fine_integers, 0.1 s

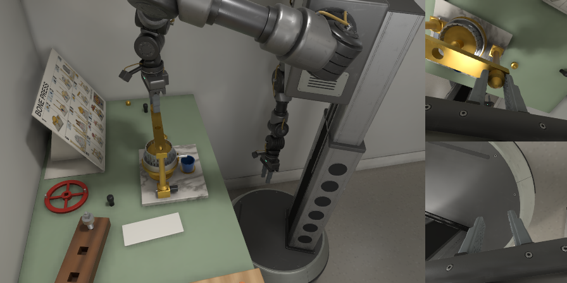R 83 -173 397, 3 24 -97, 47 -86 -19, 40. L 517 155 985, 0 0 -100, 56 -83 0, 26. Base. Camera 219 936 1572, 10 -74 -66, -98 -18 6
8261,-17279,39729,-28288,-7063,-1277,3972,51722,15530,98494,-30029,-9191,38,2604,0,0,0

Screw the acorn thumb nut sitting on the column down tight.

8271,-17261,39731,-28290,-7063,-1274,3972,51717,15504,98487,-30167,-8932,-30,0,-2,0,-1
